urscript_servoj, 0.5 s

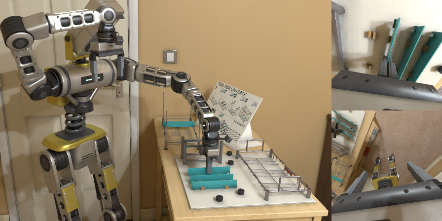R joints 146 31 -105 101 -41 98 -113, 326 -102 476, 0 0 -100, 0 -100 0, 110. L joints 82 29 -113 57 -81 64 74, 556 245 41, 0 0 -100, 72 -69 0, 2. Torso joints 461. Base. Camera 1251 -917 742, -60 74 -31, 78 63 1
servoj([2.5499, 0.5359, -1.8277, 1.7568, -0.7111, 1.7019, -1.9742]) # right
rq_move(0) # right
servoj([1.4388, 0.5050, -1.9657, 1.0033, -1.4141, 1.1240, 1.2909]) # left
rq_move(251) # left
set_torso([0.461])
set_base([0.000, 0.000, 0.0000])

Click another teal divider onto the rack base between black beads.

servoj([1.6879, 0.8130, -1.9670, 1.4521, -1.4444, 1.2768, 1.4021]) # left
rq_move(255) # left
